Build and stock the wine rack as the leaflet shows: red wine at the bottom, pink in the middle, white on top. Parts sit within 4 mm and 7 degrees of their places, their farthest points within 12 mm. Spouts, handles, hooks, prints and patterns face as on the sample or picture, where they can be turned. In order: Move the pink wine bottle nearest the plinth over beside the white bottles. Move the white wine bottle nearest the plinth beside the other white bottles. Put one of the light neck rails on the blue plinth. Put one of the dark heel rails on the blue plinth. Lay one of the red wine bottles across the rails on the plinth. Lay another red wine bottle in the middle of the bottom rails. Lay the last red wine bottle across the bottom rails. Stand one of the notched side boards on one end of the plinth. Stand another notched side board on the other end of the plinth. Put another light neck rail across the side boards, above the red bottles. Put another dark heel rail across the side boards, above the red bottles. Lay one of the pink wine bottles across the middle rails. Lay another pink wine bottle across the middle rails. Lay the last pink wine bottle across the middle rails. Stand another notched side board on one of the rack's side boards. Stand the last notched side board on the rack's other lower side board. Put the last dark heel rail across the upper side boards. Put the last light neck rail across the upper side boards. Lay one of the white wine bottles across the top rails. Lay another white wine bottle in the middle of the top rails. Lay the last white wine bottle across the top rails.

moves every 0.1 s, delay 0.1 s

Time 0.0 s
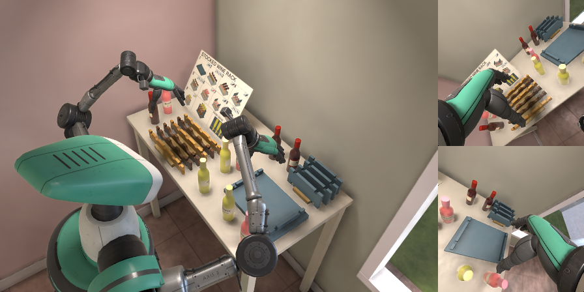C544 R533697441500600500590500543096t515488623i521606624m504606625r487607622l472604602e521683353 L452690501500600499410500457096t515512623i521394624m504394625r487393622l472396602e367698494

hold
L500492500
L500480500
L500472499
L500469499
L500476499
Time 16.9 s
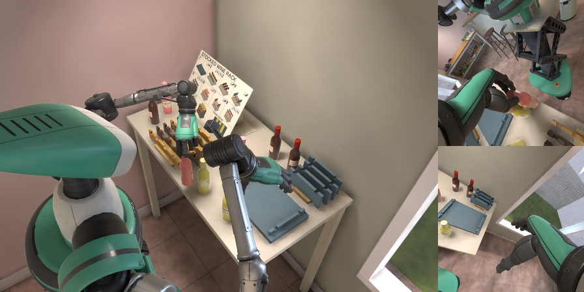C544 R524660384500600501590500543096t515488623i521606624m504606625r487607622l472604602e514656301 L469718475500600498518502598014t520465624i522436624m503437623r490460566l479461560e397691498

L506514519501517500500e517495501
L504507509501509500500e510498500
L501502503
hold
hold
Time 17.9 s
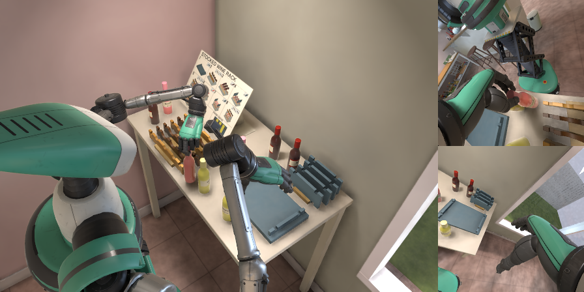C544 R524660384500600501590500543096t515488623i521606624m504606625r487607622l472604602e514656301 L470724481500600499533501594014t520465624i522436624m503437623r490460566l479461560e401689498

L500508500e499497501
L500505500e499500500
L500502500e500501500
hold
hold
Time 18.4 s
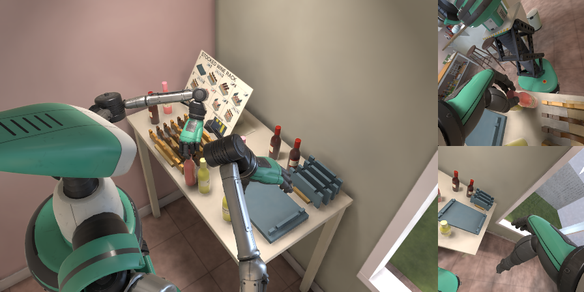C544 R524660384500600501590500543096t515488623i521606624m504606625r487607622l472604602e514656301 L470727480500600499533501594014t520465624i522436624m503437623r490460566l479461560e401689498

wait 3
Lt500486495i499508498m501507497
Lt500501500i500501500m500501500
Li500499500m500499500
Lt500501500i500498500m500498500
Lt500501500i500498500m500497500
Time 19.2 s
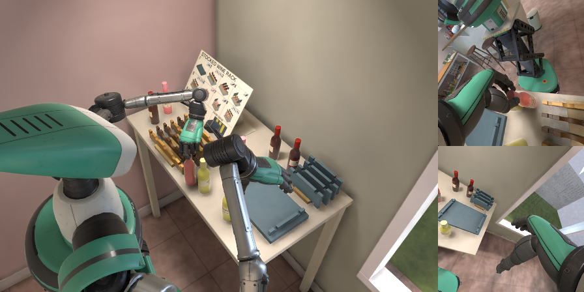C544 R524660384500600501590500543096t515488623i521606624m504606625r487607622l472604602e514656301 L470727480500600499533501594018t520467625i523434625m503435624r490460566l479461560e401689498

Lt500502500i500498500m500497500
Lt498513500i500491501m501490501
Lt496514499i501490500m502489501
Lt496511499i501492500m502492501
Lt497505500i501498500m502498501
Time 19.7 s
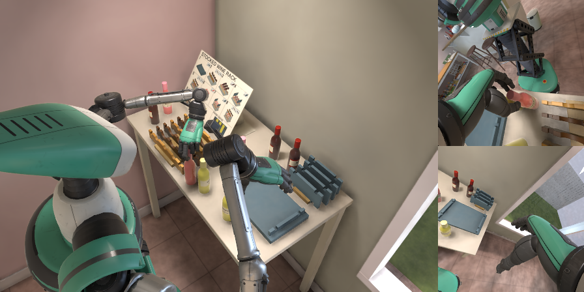C544 R524660384500600501590500543096t515488623i521606624m504606625r487607622l472604602e514656301 L470727480500600499533501594041t517480624i523425625m505424625r490460566l479461560e401689498

Li500501500m501502500
Lm501502500
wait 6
L500495500i500499500m500499500
L501489498
L507483492501499500500
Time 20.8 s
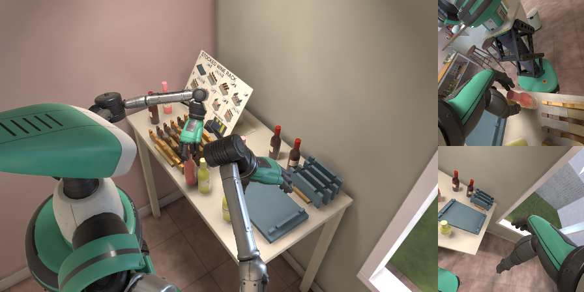C544 R524660384500600501590500543096t515488623i521606624m504606625r487607622l472604602e514656301 L471725480500600499533501594042t516482625i523425625m506425625r490460566l479461560e401688498

L514480483501497500500e515495500
L525482472500496500500e524495499
L533486463500495500500e533501495
L538492457500495500500e538506491
L539494455500495500500
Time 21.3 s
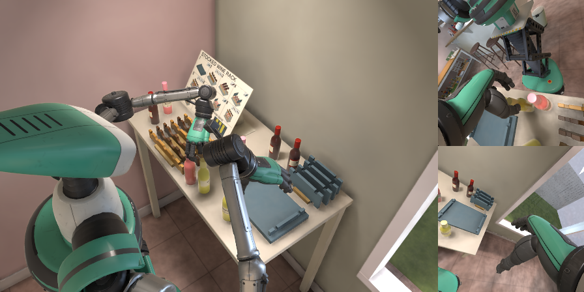C544 R524660384500600501590500543096t515488623i521606624m504606625r487607622l472604602e514656301 L484718466500600500526500596043t516482625i523424625m506424625r490460566l479461560e415688497

L540496455499495500500
L539497456500495499500
L538498457500495499500
L535499460500495499500
L527499469500495499500
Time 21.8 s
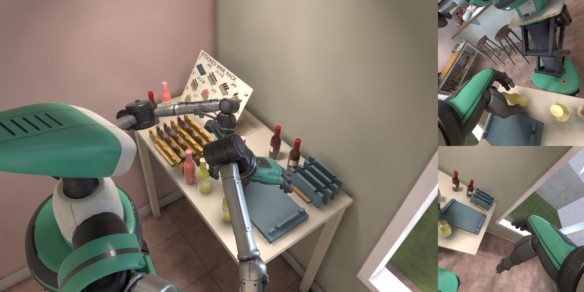C544 R524660384500600501590500543096t515488623i521606624m504606625r487607622l472604602e514656301 L503716444499600500518500598043t516482625i523424625m506424625r490460566l479461560e435691487

L518500480
L509500491
hold
hold
hold
